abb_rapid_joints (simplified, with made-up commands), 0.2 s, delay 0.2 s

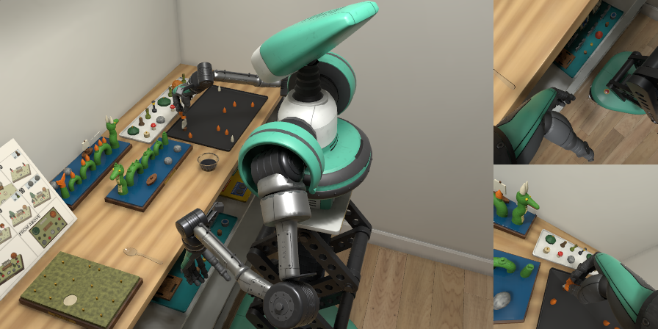R joints 42 50 -37 112 27 -87 56, 539 -273 115, 5 -6 -100, 94 -34 7, 0, tips 15 40 124, 23 53 125, 6 54 125, -10 43 56, -22 42 51. L joints -34 45 9 140 45 -94 13, 181 268 -28, -61 10 -78, -74 26 61, 96, tips 15 12 123, 21 -106 124, 4 -106 125, -13 -107 122, -28 -104 102. Torso joints 292. Base. Camera -190 1032 1035, 27 -74 -62, -94 -35 1
T_ROB_R: MoveAbsJ [41.9,50.2,-37.0,111.7,26.7,-87.5,56.3], v10, fine, tool0;
T_ROB_R: g_MoveTo 0.0;
T_ROB_R: Set_thumb [14.5,39.6,124.1];
T_ROB_R: Set_index [22.6,52.5,125.3];
T_ROB_R: Set_middle [6.2,53.9,125.1];
T_ROB_R: Set_ring [-10.0,43.3,55.6];
T_ROB_R: Set_little [-21.9,41.9,50.5];
T_ROB_L: MoveAbsJ [-34.2,44.6,8.5,140.0,44.7,-94.5,12.9], v10, fine, tool0;
T_ROB_L: g_MoveTo 96.0;
T_ROB_L: Set_thumb [15.0,12.0,123.1];
T_ROB_L: Set_index [21.1,-105.7,124.2];
T_ROB_L: Set_middle [4.0,-106.2,125.3];
T_ROB_L: Set_ring [-12.6,-106.9,121.5];
T_ROB_L: Set_little [-28.1,-104.4,102.2];
Set_torso [291.8];
Set_base [0.0,0.0,0.0];

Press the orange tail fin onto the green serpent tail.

T_ROB_R: MoveAbsJ [48.7,40.3,-43.4,105.1,26.7,-83.6,48.1], v200, fine, tool0;
T_ROB_R: Set_thumb [17.7,57.9,116.4];
T_ROB_R: Set_index [20.5,41.3,120.4];
T_ROB_R: Set_middle [5.2,44.5,120.4];
T_ROB_R: Set_ring [-10.3,42.7,55.8];
T_ROB_R: Set_little [-21.1,41.0,51.2];
T_ROB_L: MoveAbsJ [-34.3,44.5,8.5,139.9,44.7,-94.4,12.9], v10, fine, tool0;
Set_base [0.0,0.2,0.0];
